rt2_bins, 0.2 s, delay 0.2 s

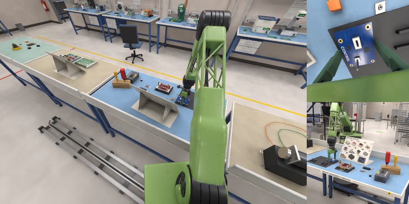R 785 -168 20, 1 0 -100, 84 -54 0, 96. Base. Camera 19 189 852, 67 -5 -74, -8 -100 0

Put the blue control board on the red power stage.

0 128 128 128 128 128 128 123 128 128 128
